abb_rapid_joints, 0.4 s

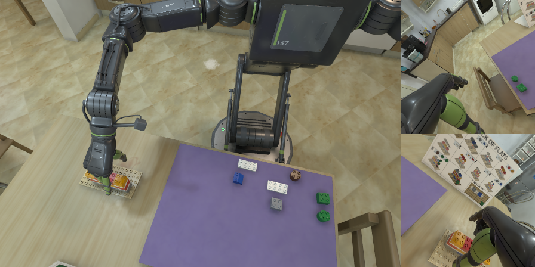R joints 68 77 -74 84 75 -48 19, 525 -511 113, 1 1 -100, 99 -13 1, 64, tips 15 -8 124, 15 100 126, 6 44 74, -10 40 66, -22 39 60. L joints 84 67 -54 120 74 -93 48, 446 284 305, 0 0 -100, -100 0 0, 96, tips 15 12 123, 21 -106 124, 4 -106 125, -13 -107 122, -28 -104 102. Torso joints 359. Base. Camera 746 -232 738, -53 -7 -85, -11 99 -1
T_ROB_R: MoveAbsJ [68.3,77.2,-74.1,83.7,75.2,-47.8,18.6], vmax, fine, tool0;
T_ROB_R: g_MoveTo 64.3;
T_ROB_R: Set_thumb [14.7,-7.5,123.7];
T_ROB_R: Set_index [14.9,99.9,125.5];
T_ROB_R: Set_middle [5.8,43.7,73.9];
T_ROB_R: Set_ring [-10.0,40.0,66.1];
T_ROB_R: Set_little [-21.5,38.7,59.9];
T_ROB_L: MoveAbsJ [83.9,67.0,-54.5,120.3,74.3,-93.3,48.0], vmax, fine, tool0;
T_ROB_L: g_MoveTo 96.0;
T_ROB_L: Set_thumb [15.0,12.0,123.1];
T_ROB_L: Set_index [21.1,-105.7,124.2];
T_ROB_L: Set_middle [4.0,-106.2,125.3];
T_ROB_L: Set_ring [-12.6,-106.9,121.5];
T_ROB_L: Set_little [-28.1,-104.4,102.2];
Set_torso [359.3];
Set_base [0.0,0.0,0.0];

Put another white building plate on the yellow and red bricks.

T_ROB_R: MoveAbsJ [70.7,79.3,-78.6,99.4,64.4,-50.7,36.6], vmax, fine, tool0;
T_ROB_R: g_MoveTo 51.9;
T_ROB_R: Set_thumb [14.7,3.6,124.6];
T_ROB_R: Set_index [14.9,91.2,125.9];
T_ROB_R: Set_middle [5.8,43.6,73.8];
T_ROB_R: Set_ring [-10.0,39.9,66.0];
T_ROB_R: Set_little [-21.3,38.6,60.0];
